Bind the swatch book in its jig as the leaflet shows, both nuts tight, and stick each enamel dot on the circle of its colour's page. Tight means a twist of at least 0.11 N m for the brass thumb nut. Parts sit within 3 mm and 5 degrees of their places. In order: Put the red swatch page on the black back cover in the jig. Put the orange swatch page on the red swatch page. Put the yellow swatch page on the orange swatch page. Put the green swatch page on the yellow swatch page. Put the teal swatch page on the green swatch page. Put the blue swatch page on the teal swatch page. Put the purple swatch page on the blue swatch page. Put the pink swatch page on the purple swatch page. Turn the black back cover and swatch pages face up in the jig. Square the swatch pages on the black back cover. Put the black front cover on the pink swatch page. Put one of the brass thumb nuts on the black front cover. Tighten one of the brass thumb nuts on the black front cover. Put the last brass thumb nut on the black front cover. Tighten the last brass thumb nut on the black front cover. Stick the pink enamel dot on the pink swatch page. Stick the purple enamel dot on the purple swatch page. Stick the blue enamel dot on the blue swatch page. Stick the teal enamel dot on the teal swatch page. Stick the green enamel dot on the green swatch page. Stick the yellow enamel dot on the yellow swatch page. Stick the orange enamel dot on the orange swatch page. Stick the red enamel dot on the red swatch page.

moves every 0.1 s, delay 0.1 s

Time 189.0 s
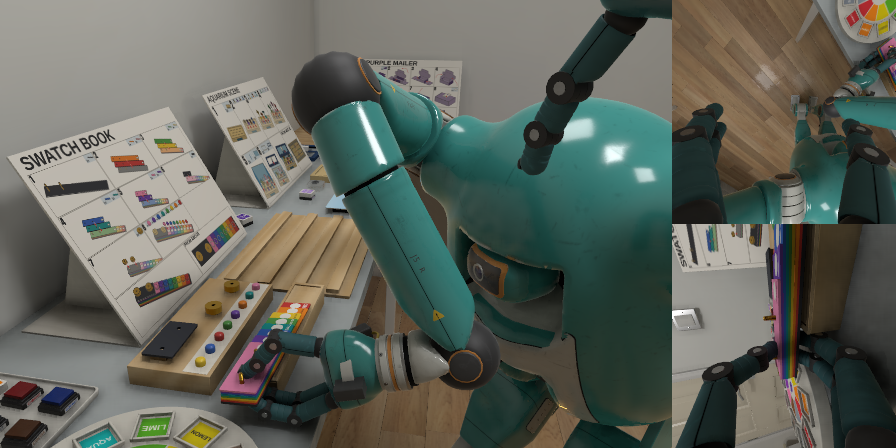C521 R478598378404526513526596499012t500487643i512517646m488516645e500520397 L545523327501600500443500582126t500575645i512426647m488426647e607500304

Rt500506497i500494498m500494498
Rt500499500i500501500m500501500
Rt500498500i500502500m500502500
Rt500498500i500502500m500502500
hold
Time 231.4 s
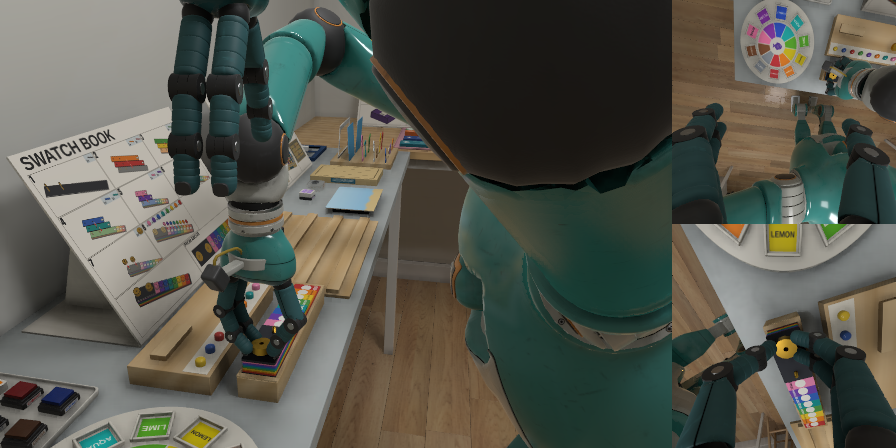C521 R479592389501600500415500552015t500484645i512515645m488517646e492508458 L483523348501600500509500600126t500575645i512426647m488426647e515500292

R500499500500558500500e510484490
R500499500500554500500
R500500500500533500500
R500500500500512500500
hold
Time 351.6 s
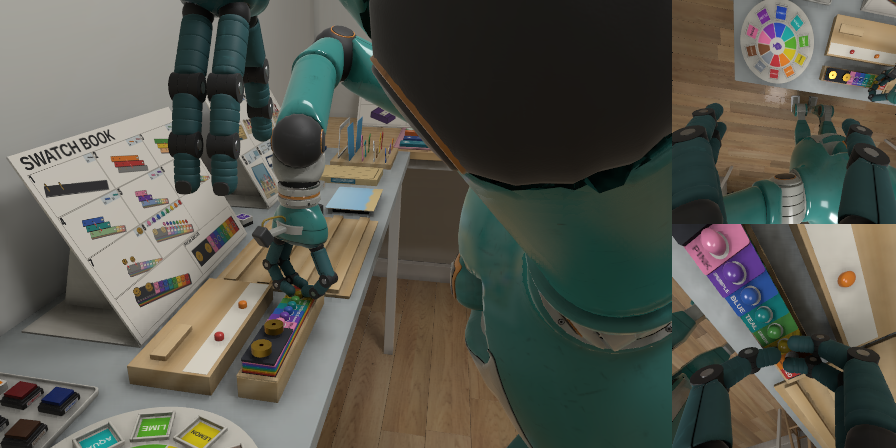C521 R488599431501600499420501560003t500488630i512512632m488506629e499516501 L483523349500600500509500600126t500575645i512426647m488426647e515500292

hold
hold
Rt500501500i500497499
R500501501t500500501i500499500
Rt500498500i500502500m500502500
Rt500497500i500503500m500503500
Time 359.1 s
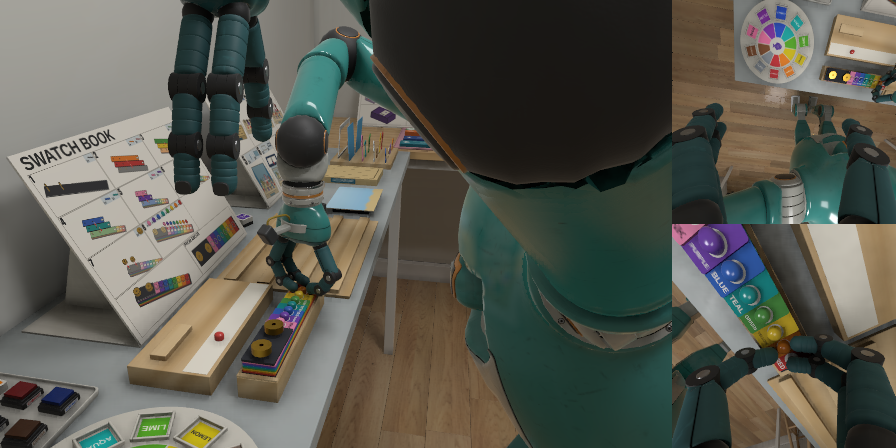C521 R489600436501600500420501560010t500485629i512515631m488510630e502516505 L483523349500600500509500600126t500575645i512426647m488426647e515500292

R500499500i500499500m500503501
R500493500
R498487498i500499499m500503500
R489488488m500502500
R480492478i500501499m500502500
R473497472i500501500
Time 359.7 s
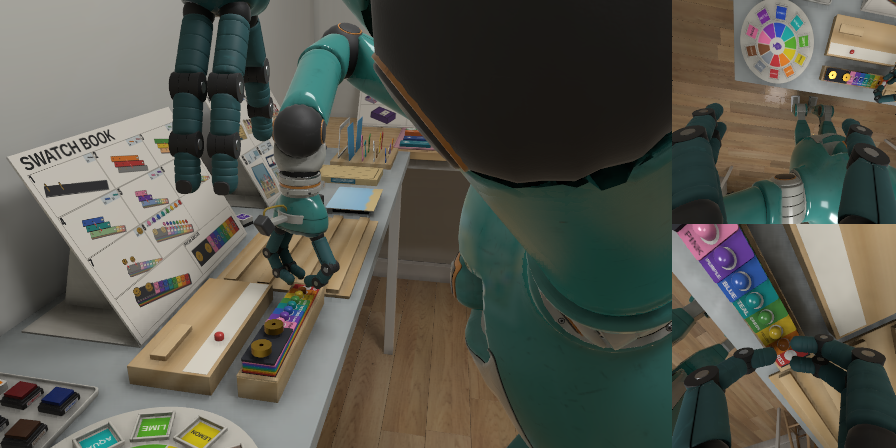C521 R487596434501600499420501560013t500484629i512514631m488513630e502515503 L483523349500600500509500600126t500575645i512426647m488426647e515500292

R469500468
R469502466e481503463
R469502467
R471501470
R476502475
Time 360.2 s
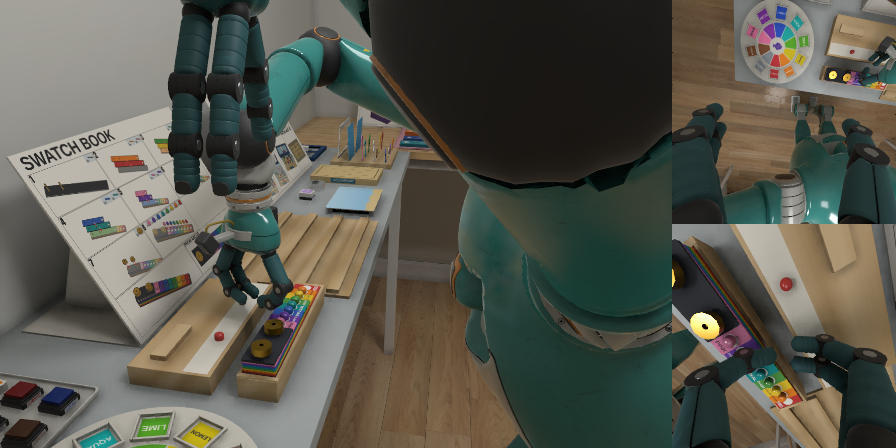C521 R471596416501600500420501560014t500484629i512515630m488515630e492517484 L483523349500600500509500600126t500575645i512426647m488426647e515500292

R483504482
R490505489
R495504496
hold
R500500500
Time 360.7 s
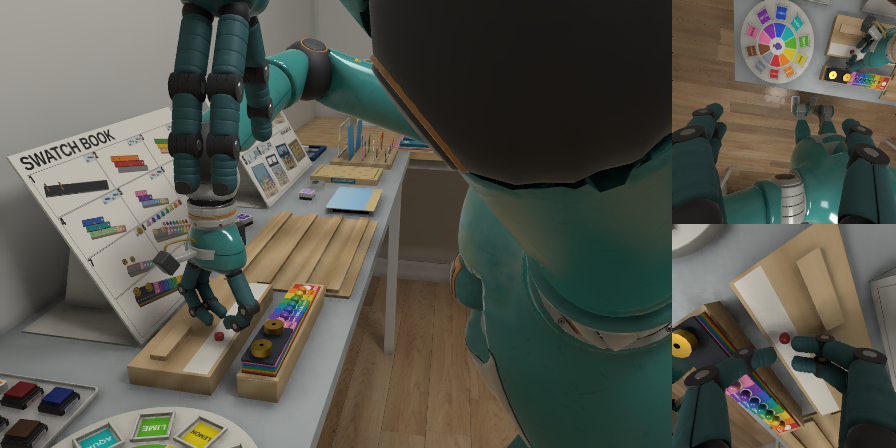C521 R463598407501600500420501560014t500484629i512515630m488515630e488520475 L483523349500600500509500600126t500575645i512426647m488426647e515500292

hold
R500500500
R500505500
R500509500
R500510500
R500508500
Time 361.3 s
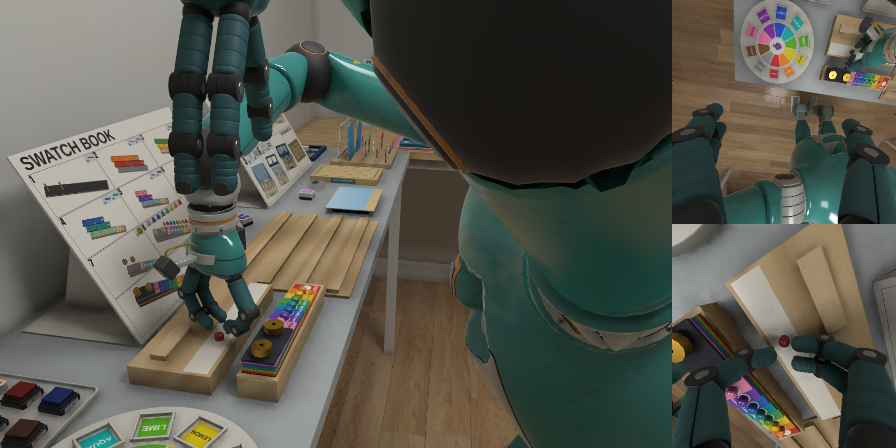C521 R463600407501600500420501560014t500484629i512515630m488515630e488521475 L483523349500600500509500600126t500575645i512426647m488426647e515500292

hold
hold
Rt500504500i500496500m500496500
Rt500505500i500495500m500495500
Rt500505500i500495500
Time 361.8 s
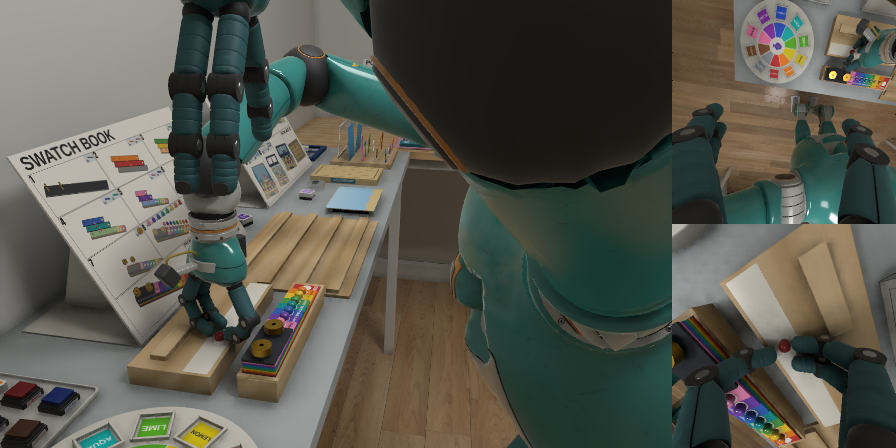C521 R463602407501600500420501559012t500485629i512515631m488514630e487522475 L483523349500600500509500600126t500575645i512426647m488426647e515500292

Rt500504500i500495500m500495500
R500501500t500499500i500500499m500495500
Ri500500499m500495500
R500501500t500501499i500498499m500500499
Rt500503498i500496499m500500499
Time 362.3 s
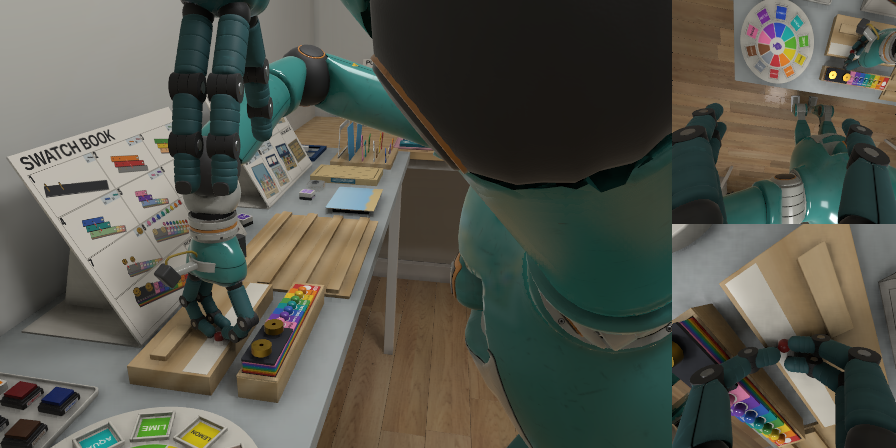C521 R463602407500600500420501560004t500488630i512512631m488507631e487523475 L483523349500600500509500600126t500575645i512426647m488426647e515500292

Rt500504498
R500498500i500496498
R500496500
R500492500i500495498m500499500
R500490500
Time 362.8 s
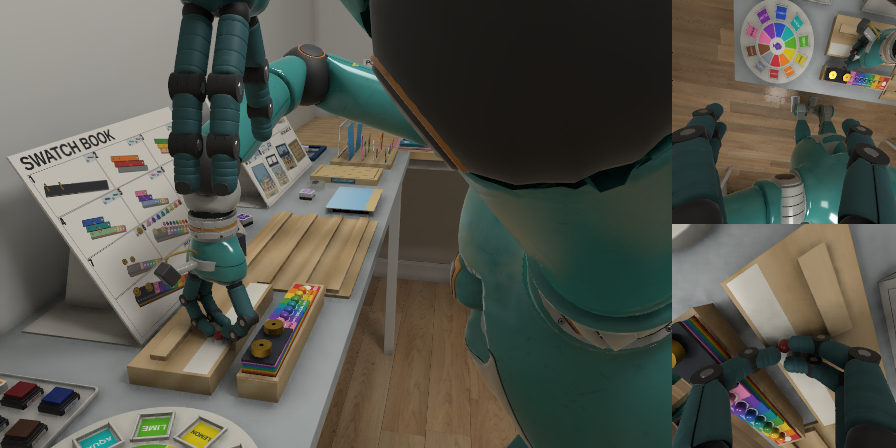C521 R463602407501600500420501560004t500488629i512512631m488507630e487522475 L483523349500600500509500600126t500575645i512426647m488426647e515500292

R500493500
hold
hold
hold
R503495503
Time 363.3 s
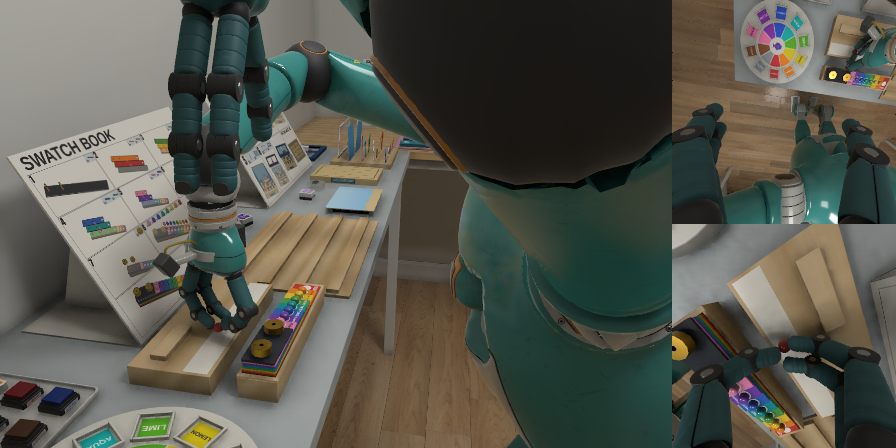C521 R463599407501600500420501560003t500488629i512512632m488506630e488521475 L483523349500600500509500600126t500575645i512426647m488426647e515500292

R507491508e505490507
R515493518
R522498527
R527500533
R530500535
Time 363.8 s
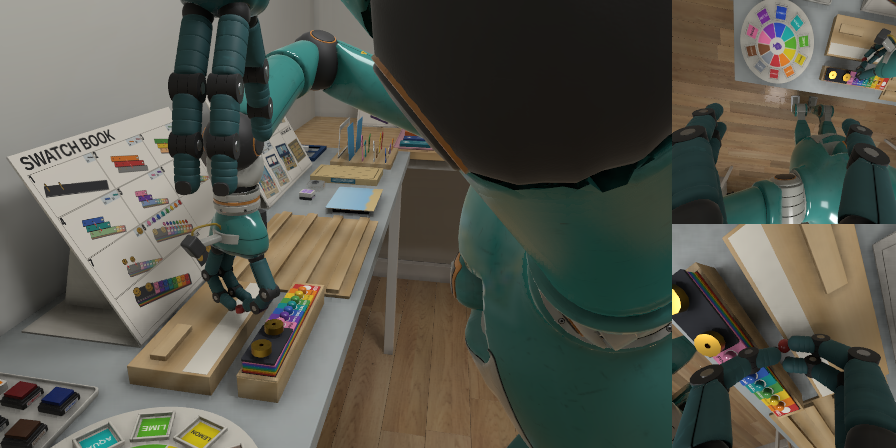C521 R470596416500600499420500560003t500488629i512512632m488506630e491517483 L483523349500600500509500600126t500575645i512426647m488426647e515500292

R530500536e520493536
R529500535e522493534
R528500533
R525501529t500503499i500494497
R517503521
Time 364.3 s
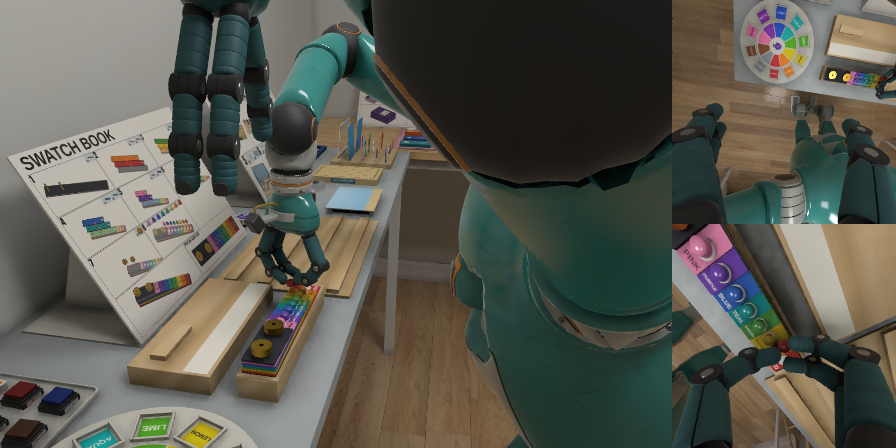C521 R486596436500600499420501560003t500488629i512512632m488506630e502514504 L483523349500600500509500600126t500575645i512426647m488426647e516500292

R510505512
R505504505
R501501501
hold
hold
R500504499
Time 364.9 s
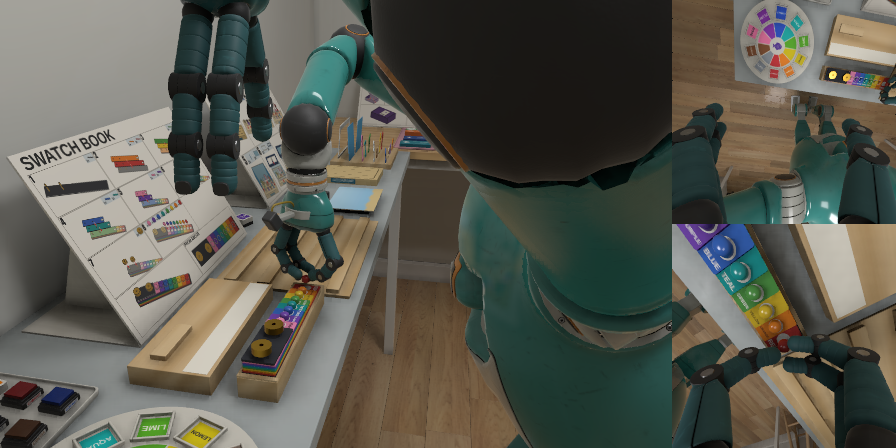C521 R490597441501600500420501560003t500488630i512512632m488506630e506515510 L483523349500600500509500600126t500575645i512426647m488426647e515500292

R500507499
R500507500
R500505500
R500504500
R500504500
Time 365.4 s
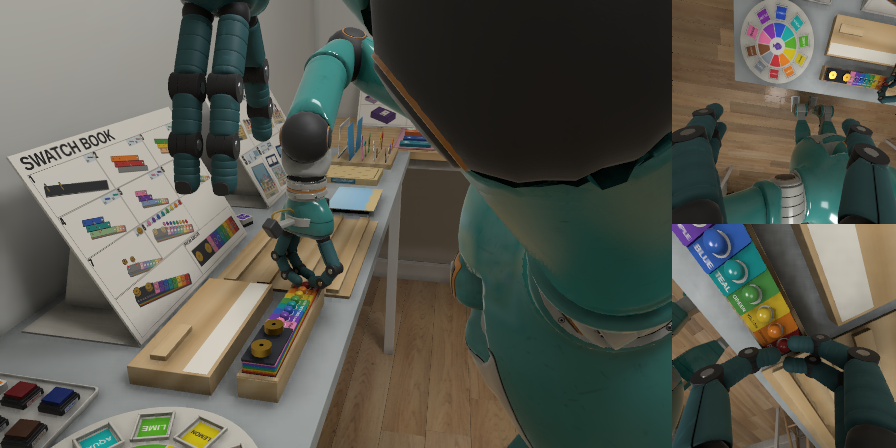C521 R490600440501600500420501560003t500488630i512512632m488506630e505517510 L483523349500600500509500600126t500575645i512426647m488426647e515500292

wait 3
Rt500501499i500497498
Rt500501500i500499500
Rt500498500i500502500m500502500
R501501500t500497500i500503500m500503500
Rt500495500i500504500m500505500
Rt500497500
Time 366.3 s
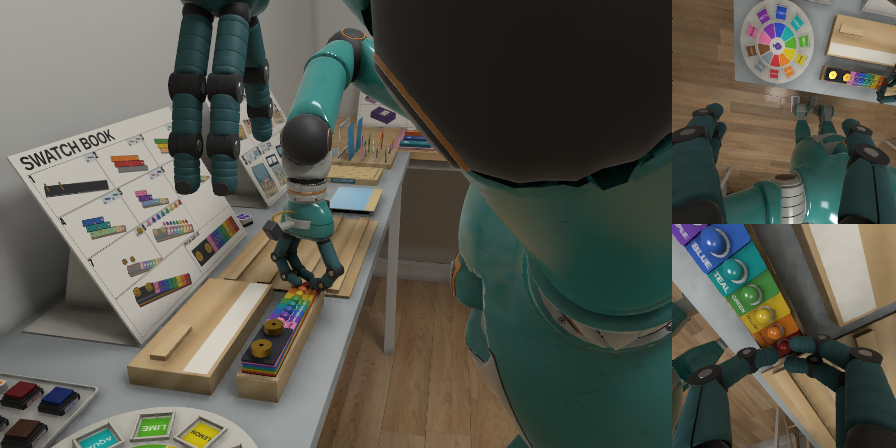C521 R490601440501600499420501560007t500486630i512514631m488508630e505517510 L483523349500600500509500600126t500575645i512426647m488426647e515500292

Rt500499500i500501500m500505500
Rm500504501
R500496500t500499500m500504501
R500489500
R501479500
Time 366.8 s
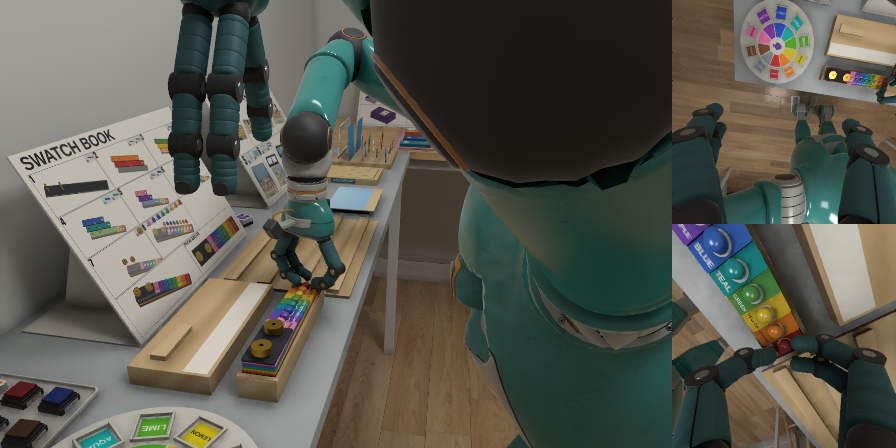C521 R490599440501600500420501560014t500484630i512515631m488514630e505517510 L483523349500600500509500600126t500575645i512426647m488426647e515500292

R504468499e512482501
R511463498t500493500i500508499m500508500e514480501
R522464495t500485500i500516499m500517500
R529468493t500481506i500523510m500524510
R531473493t500481513i500521515m500522515
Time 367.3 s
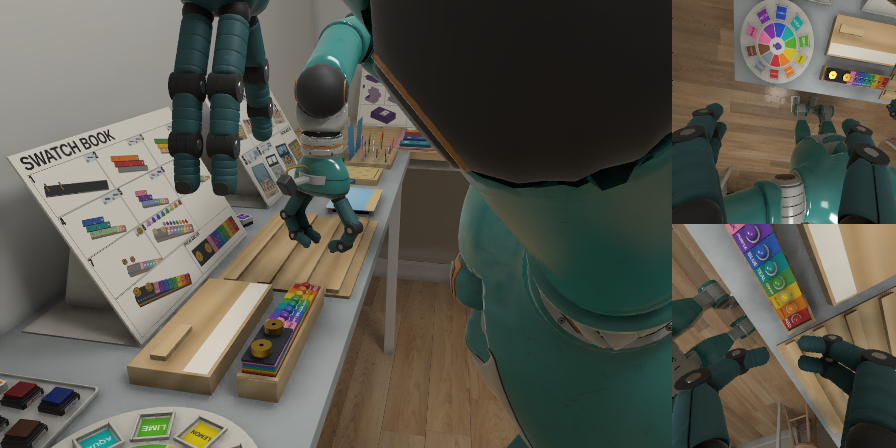C521 R495584439500600499420501560028t500477630i512522631m488521631e511509511 L483523349500600500509500600126t500575645i512426647m488426647e515500292

R526480495t500487513m500514512e506493500
R518487496t500493508e501499500
R510493498
hold
R500499500500500500500
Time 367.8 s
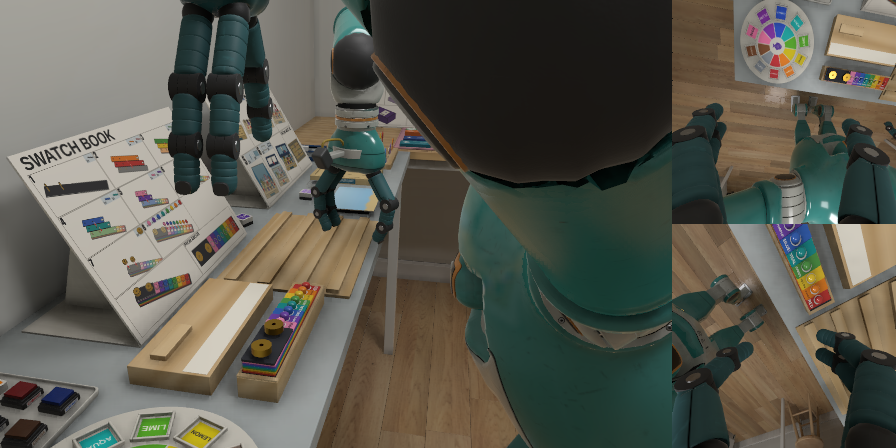C521 R507573437500600500420500560069t500457645i512543645m488543645e514504511 L483523349501600500509500600126t500575645i512426647m488426647e515500292

Rt500499500
Rt500499500
hold
hold
hold
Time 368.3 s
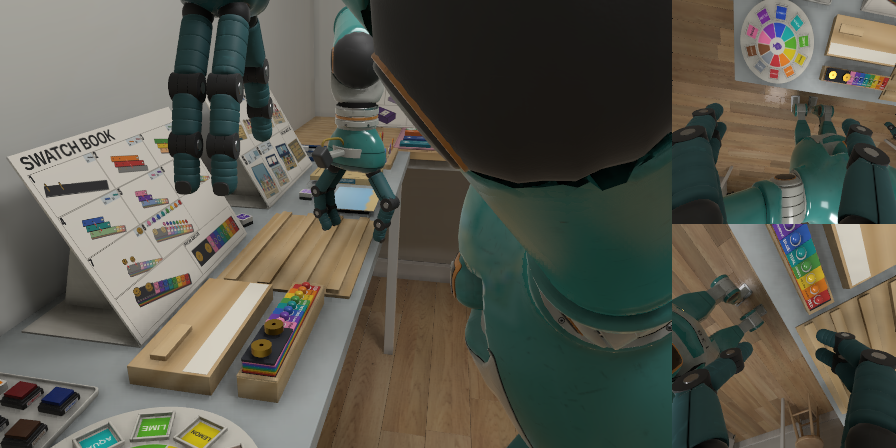C521 R507573437500600500420500560070t500456644i512543646m488543645e514504511 L483523349500600500509500600126t500575645i512426647m488426647e515500292

hold
hold
hold
hold
hold
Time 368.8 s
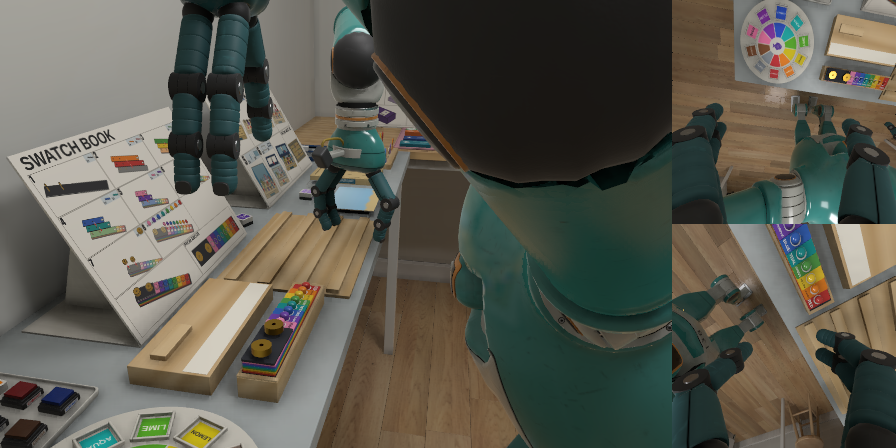C521 R507573437500600500420500560070t500456644i512543646m488543645e514504511 L483523349500600500509500600126t500575645i512426647m488426647e515500292

done
